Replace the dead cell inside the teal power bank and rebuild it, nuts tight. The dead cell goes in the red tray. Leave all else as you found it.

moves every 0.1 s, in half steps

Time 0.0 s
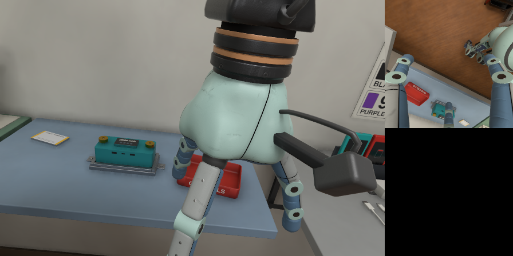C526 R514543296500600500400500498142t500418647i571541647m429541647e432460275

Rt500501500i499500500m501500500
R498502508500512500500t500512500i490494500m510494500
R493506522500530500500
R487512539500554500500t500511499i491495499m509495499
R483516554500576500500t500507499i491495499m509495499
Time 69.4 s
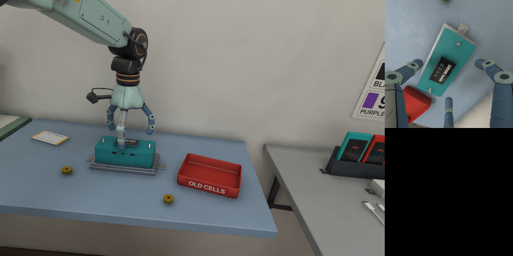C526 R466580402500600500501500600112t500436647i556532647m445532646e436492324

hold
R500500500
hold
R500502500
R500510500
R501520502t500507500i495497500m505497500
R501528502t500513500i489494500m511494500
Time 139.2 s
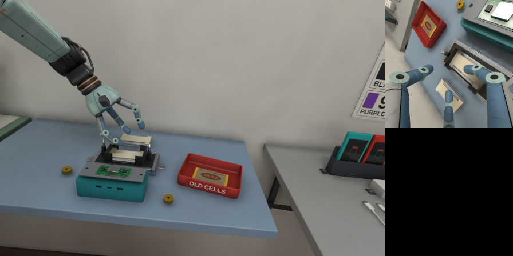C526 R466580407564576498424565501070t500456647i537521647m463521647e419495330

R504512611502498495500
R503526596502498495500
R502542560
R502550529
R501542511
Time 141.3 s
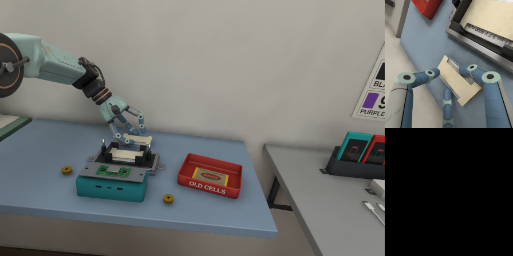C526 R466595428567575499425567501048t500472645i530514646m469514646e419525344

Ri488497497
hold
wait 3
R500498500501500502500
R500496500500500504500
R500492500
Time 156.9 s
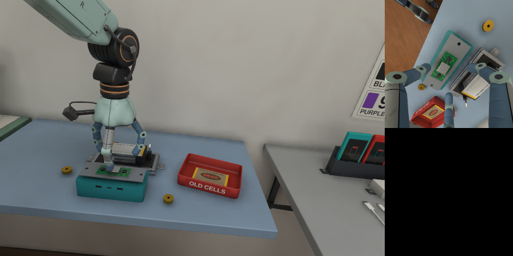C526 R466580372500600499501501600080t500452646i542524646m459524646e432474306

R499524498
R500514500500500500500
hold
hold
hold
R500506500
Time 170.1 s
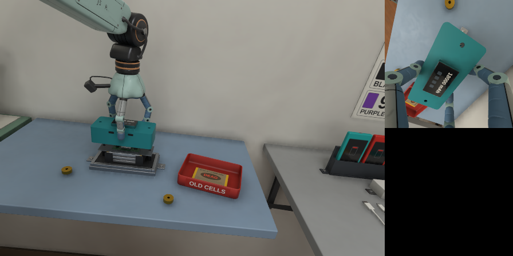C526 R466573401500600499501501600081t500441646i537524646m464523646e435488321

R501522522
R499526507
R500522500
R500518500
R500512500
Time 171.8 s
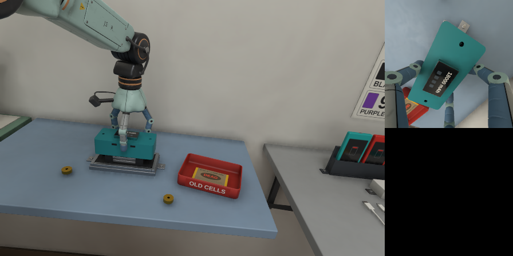C526 R466583403500600499500501600081t500440646i538523646m465522646e437494326

R500510500
R499512498
R500512500
R500508500
R500508500
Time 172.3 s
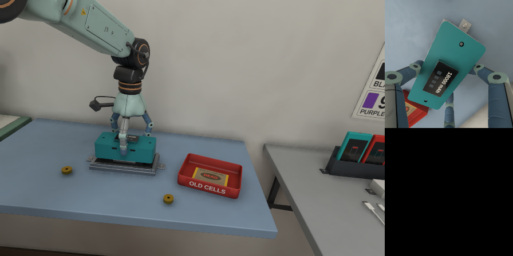C526 R466586403500600499500501600081t500440646i538523646m465522646e437495327

R500510500
R500508500
hold
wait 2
R500500500
R500502500501500502500
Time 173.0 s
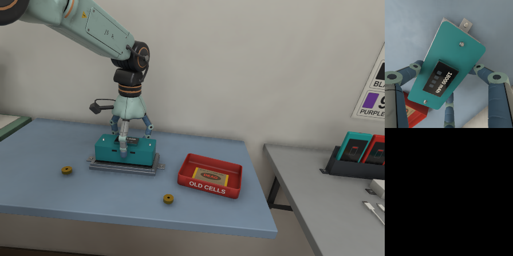C526 R466588403500600499500501600081t500440646i538523646m465522646e437496327

R500504500
R500504500
R500504500
R500506500
hold
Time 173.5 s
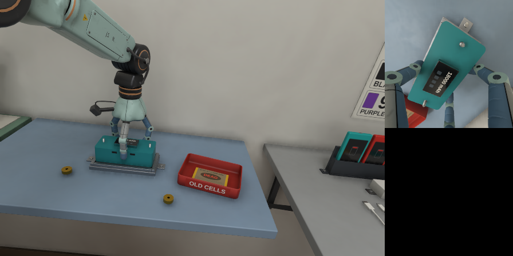C526 R466590403499600499500501600081t500440646i538523646m465522646e437496327

R500502500
Rt499519499m504488498
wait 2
Rt499509500i499495499m503495499
R500498500t500499500i500499500m501500500
Rt500498500i502501500m498501500
R500498500t500496500i504502500m496501500
R500496500t500492500i515508500m484507500
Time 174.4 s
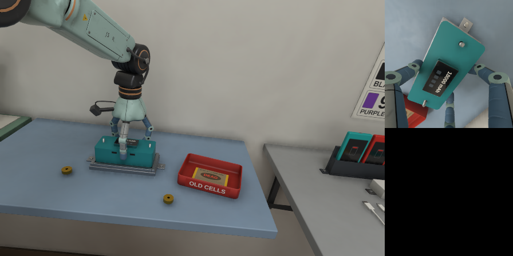C526 R466589403499600499500501600086t500437646i539524646m464524646e437496327

Rt500489500i519510500m478510500
R500496500t500495500i514507500m484508500
R500494500t500503500i506503500m492503500
R500488500t500508500
R500484500
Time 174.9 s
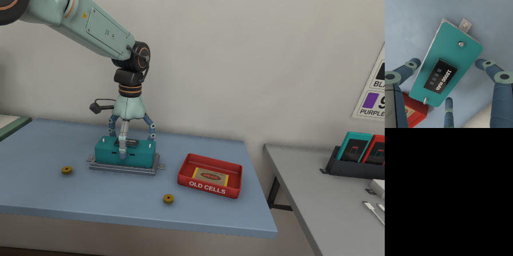C526 R466588403499600499500501600115t500433646i556533647m444532646e437495327

R500478500
R499470498500498500500t500507500i495497500m506497500
R489460492500484500500t500511500i490494500m511494500
R473458483500466500500i490494500m511494500
R445470468500438500500t500507500i490494500m511494500
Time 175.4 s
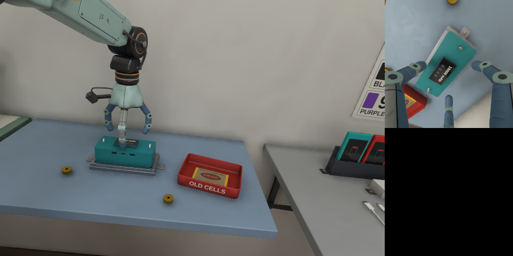C526 R464579401499600500488500599094t500445646i548528647m453527646e435490323

R424486454500414500500t500504500i490494500m511494500
R414496448500400500500t500504500i490494500m511494500
R413500447500398500500t500506500i490494500m510494500
R414502448500398500500t500510500i490494500m510494500
R419506450500402500500t500512500i490494500m510494500
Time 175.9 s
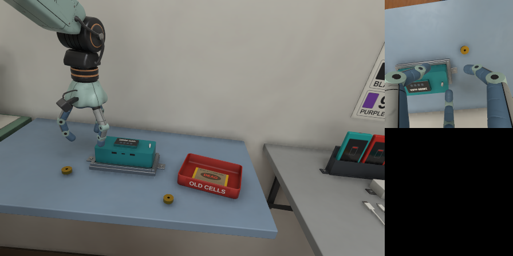C526 R441577388500600500415500553067t500453646i534520647m468519646e424477311

R432532457500418500500t500512500i489494500m510494500
R450558470500440500500t500511500i494497500m504498500
R474566485498468501500t500511500i495497500m504497500
R493560495t500501500i497498499
R500546500t500503499i492495498m508495498
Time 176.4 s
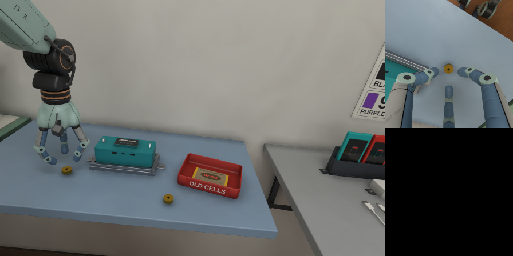C526 R430591380500600499400500508041t500470646i524514647m476514646e420476311

R500528500501500502500t500501500i499499500m501499500
R500514500t500506499i495497498m505497498
Rt500502501i502501501m497502501
Rt500499501i501501501m499501501
Rt500502499i496498499m503498499
Rt500500501i501501500m499501500
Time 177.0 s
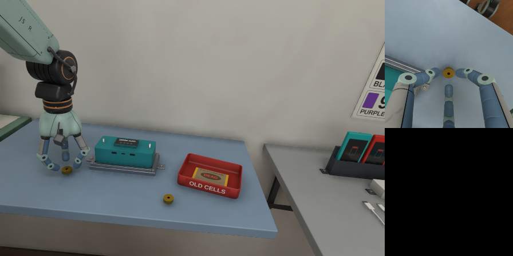C526 R430595381500600500400500508035t500472646i521512646m479512646e420478313

R499506498t500505499i496498498m504498498
R497514499t500501501i504502501m497502501
R498520501
R500520500t500505500i499499501m501499501
R500516500t500505500i494497501
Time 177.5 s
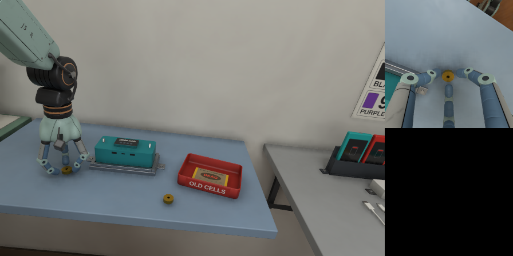C526 R430598380500600500400500508033t500475647i522512646m479512646e420479315

R500510500t500505500i495497500
R500506500t500505500i496498500m504498500
Rt500505500i497498500
Rt500501500i497498500m504498500
Rt500502499i497498499m502499499
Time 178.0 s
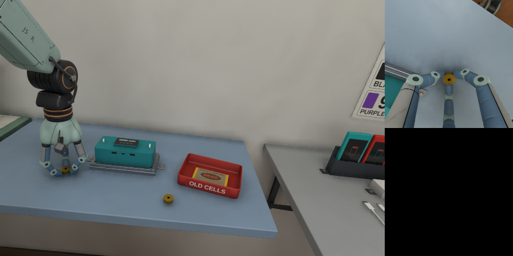C526 R430600381500600500400500508022t500481647i516510647m483510647e420480316

Rt500506497i492495495m507495496
Rt500511495i487493492m512493493
Rt500511495i487492492m513493493
Ri488492493
hold
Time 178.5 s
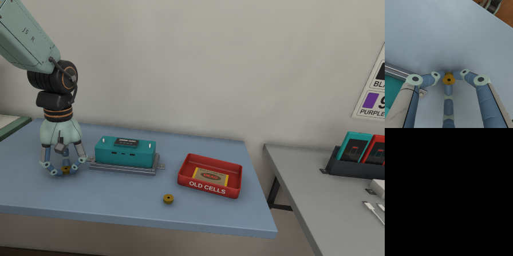C526 R430600380500600500400500508020t500482646i515509646m484508646e420480316

R500496500
R500492500
R500486500
R500480500
R500470500
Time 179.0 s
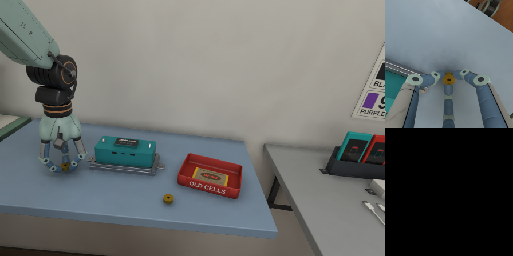C526 R430596380500600500400500508020t500482646i515509646m484508646e420479314

R501462502
R500452500
R504440503500494500500
R517436516500468500500
R531440533500440500500
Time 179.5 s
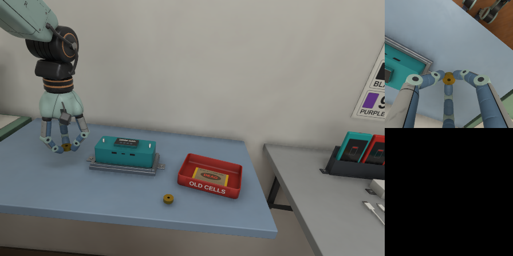C526 R432581383500600500400500492020t500482646i515509646m484508646e420474309

R541462544500422500500m512495494
R542488546500414500500
R541500544502416499500
R539500540502422499500
R533500532502436499500
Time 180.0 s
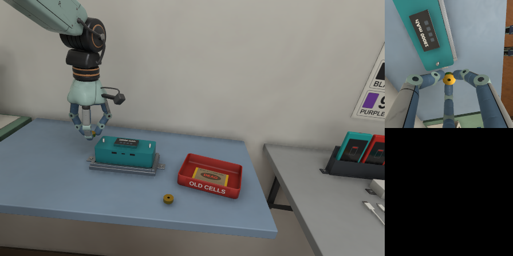C526 R443578394500600500432500426020t500482646i515509646m484509645e425480316

R525502525500450500500
R517504518500466500500
R510506511502478499500
R505502504
hold
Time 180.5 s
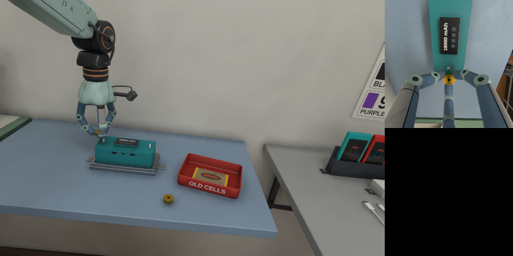C526 R447579398500600500451500413020t500482646i515509646m484509645e427484319

R500500500
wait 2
R504502500
R510504502
R510504502
R510504502
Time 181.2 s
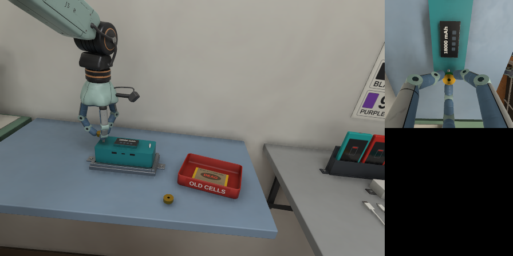C526 R448579398500600500451500413020t500482646i515509646m484509645e428484319

R508504502
R505506502
R502506499
R500508500
R500510500
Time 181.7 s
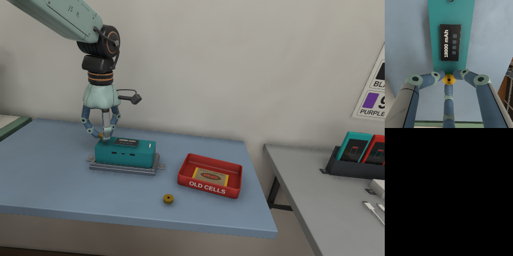C526 R449581398500600500451500413020t500482646i515509646m484509645e428485320

R500512500
R500510500
hold
hold
R500500500
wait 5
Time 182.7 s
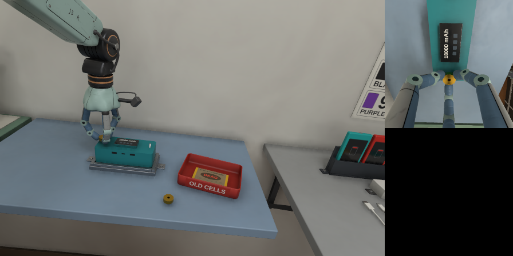C526 R449583398500600500451500413019t500483646i515509646m484509645e428486321

R497500499500548500500
R496502497500598500500
R496502497498616501500
R497500499498618501500
R498502501498620501500
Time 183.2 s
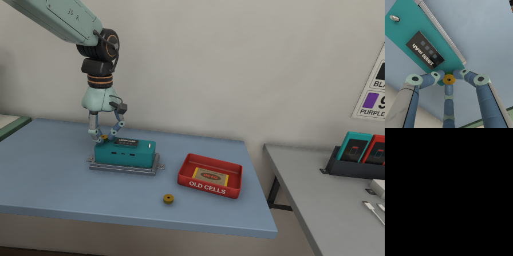C526 R449583398500600500403500474020t500482646i516508646m485509645e428486321

R498502501500618500500
R498500501500620500500m511496495
R499500503500618500500
R499502503500618500500
R499502503500620500500
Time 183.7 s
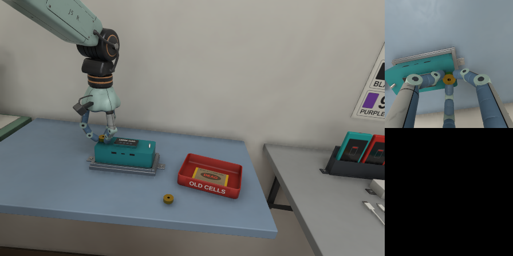C526 R449583398501600500434500575020t500482646i516508646m485509645e428486321

R499500503501620502500
R499500503501620502500i486494493m510494495
R499502503500620500500
R501502502500620500500
R501500502500620500500
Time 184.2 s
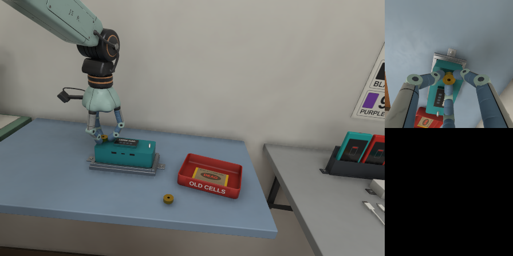C526 R449583398500600500529500596019t500482646i516508646m485509645e428486321

R501500502500618500500
R503502501500618500500
R503502501500620500500
R503500501500620500500
R502500499500618500500
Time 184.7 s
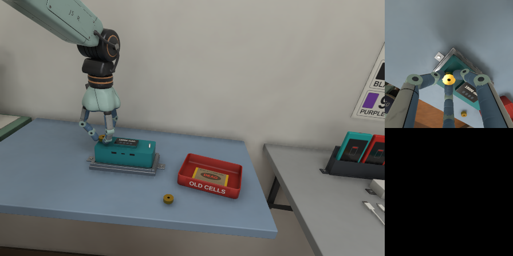C526 R449583398500600500599500517020t500482646i515509646m485509645e428486321

R502502499500620500500
R502502499500620500500
R501500497500618500500
R501502497500618500500t500508497i490495496m508496497
R499502498499620498500t500503499i497498499m503499499
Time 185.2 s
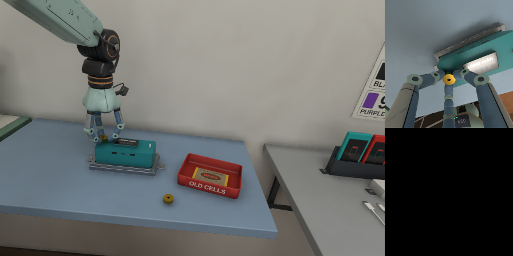C526 R449583398500600501549501413020t500482646i516509646m485509645e428486320

R499500498497604499500t500499500i501501500m499500500
R500502500500522500500t500497500i502502500m497502500
R502502499500432500500t500497500i502502500
R502500499500390500500
R501500502500382500500t500498500i502501500
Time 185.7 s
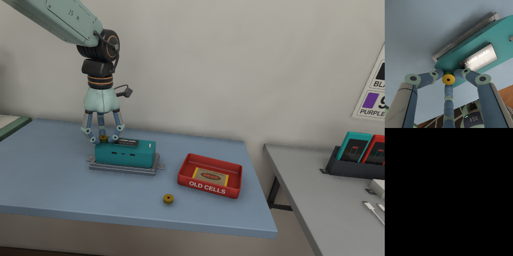C526 R449583398500600500543500410026t500479647i518510646m482510646e428486321

R501500502500382500500i502501500m498501501
R501500502500380500500t500498500
R501500502500380500500
R501500502500380500500i501501500
R499500503501380502500
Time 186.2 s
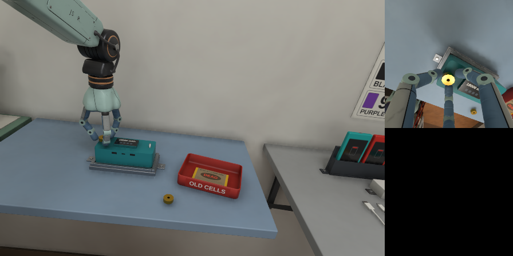C526 R450583398500600500600500498031t500476647i520511646m480511646e428486321

R499500503501380502500
R500500500500382500500
R498500501500382500500
R498500501500382500500
R498500501500380500500
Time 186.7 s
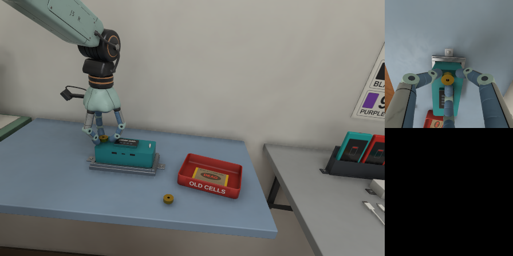C526 R449583398500600500535500594031t500476647i521512646m480511647e428486321

R498500501500380500500
R497500499500380500500
R499500498500380500500
R499500498500380500500
R499500498500380500500
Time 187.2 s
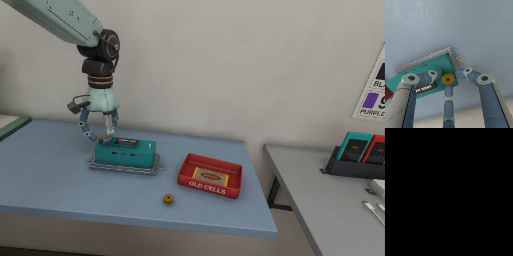C526 R449583398500600500439500579031t500476647i521512646m480511647e428486321

R499500498500382500500
R500500500500382500500
R500500500500380500500
R499500498500380500500
R499500498500380500500t500505500i496498500m504498500
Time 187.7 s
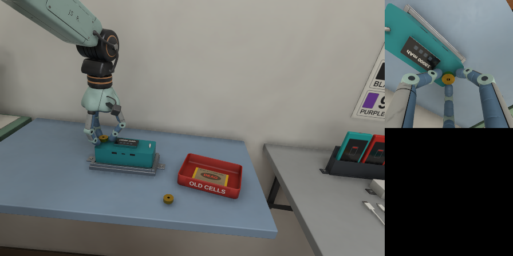C526 R449583398500600499405500469031t500476647i521512646m480511647e428486321

R502500499501382502500
R502500499501390502500t500505500m504498500
R500500500502432499500t500499500i496498500m504498500
R499500498502476499500t500501500i500499500m501499500
R499500498500496500500t500505498i495497498m505497497
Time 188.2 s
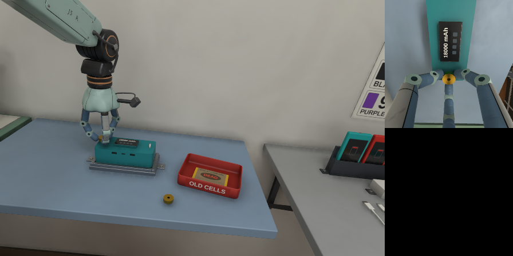C526 R449583398500600500452500412023t500479647i517510647m484509647e428486321

Rt500508497i493496496m507496496
R501500502500508500500
R501500502500550500500t500507497i493496496m508496496
R501498502500594500500t500507497i492495496m508495496
R501498502498616501500i491495496m509494496
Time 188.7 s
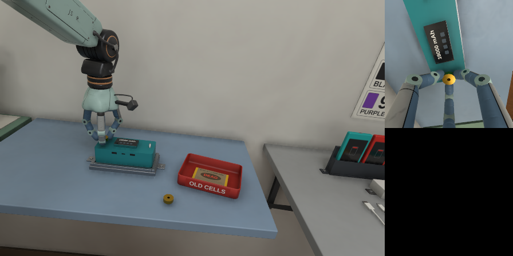C526 R449583398500600500424500435020t500481646i516509646m485509646e428486321

R500498500498620501500t500509496i490494495m510493494
R500498500500618500500t500510496i488494494m511492494
R500498500500618500500
R498498501500620500500
R499500503500620500500t500510495
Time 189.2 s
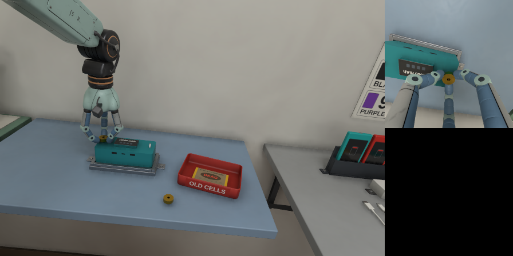C526 R449583398500600500408500539020t500481646i516509646m486509646e428486321

R501498502500620500500
R501498502500620500500
R500498500500618500500
R500498500500620500500
R500498500500620500500
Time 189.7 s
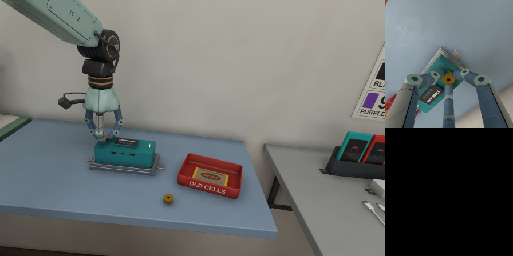C526 R449583398500600500495500600020t500481646i515509646m486508646e428486321

R501498502501620502500
R500498500501620502500
R500498500500620500500
R500498500500618500500
R500498500500618500500
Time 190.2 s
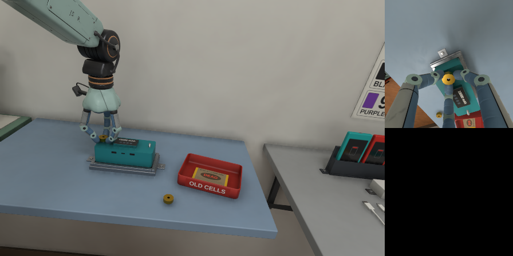C526 R449583398500600500588500548020t500481646i515509646m485508646e428486321

R500500500500618500500
R500500500500620500500
R502498499500620500500
R502498499500620500500
R500500500500618500500
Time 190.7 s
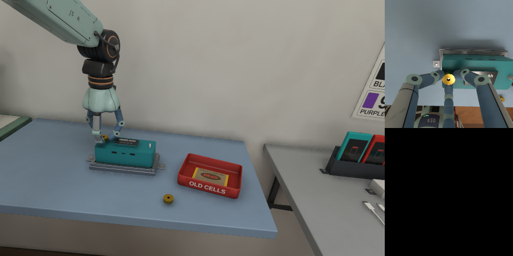C526 R449583398500600500582500442020t500481646i515509646m485508646e428486321

R500500500500620500500t500508497i492495496m509495495
R500498500500618500500t500503499i497498499m503498499
R500498500500604500500t500499500i501500500m499500500
R500498500500520500500t500497500i503502500m497501500
R502500499500432500500t500496500
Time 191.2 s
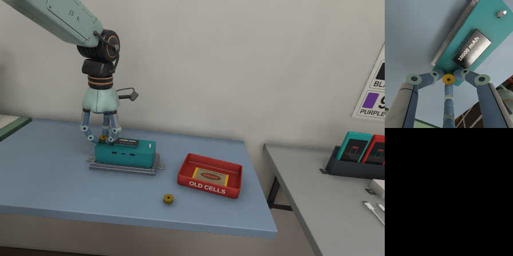C526 R449583398500600500514500401023t500480646i517510646m483509647e428486321

R503500501500390500500i502501500
R501500502500382500500t500499500m497502500
R501500502500380500500t500499500i502501500
R500500500502380499500
R500500500502382499500
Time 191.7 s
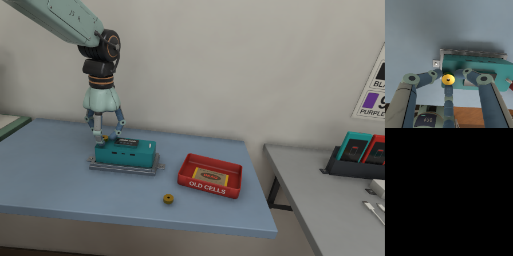C526 R450583398500600500594500466030t500477646i519512646m480511646e428486321

R501500502500382500500i501500501
R501502502500382500500i501500501
R499502503500382500500
R498500501500382500500
R498500501500382500500
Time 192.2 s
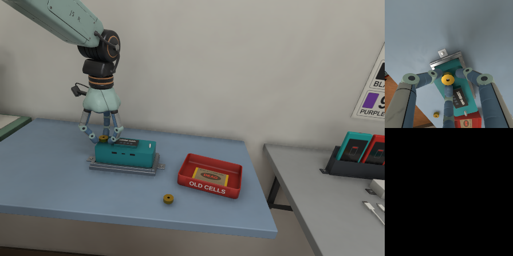C526 R449583399500600500580500561031t500476646i521512647m480511646e428486321

R500500500500380500500
R500500500500382500500
R498500501500380500500
R498500501500382500500
R497500499500380500500
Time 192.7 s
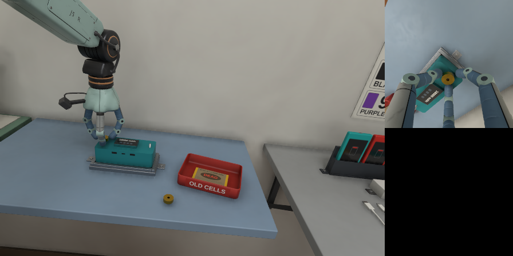C526 R449583399500600500469500595031t500476646i521512647m480511646e428486321

R499500498500380500500
R499500498500382500500
R499500498500382500500
R499500498500380500500
R499498498500380500500
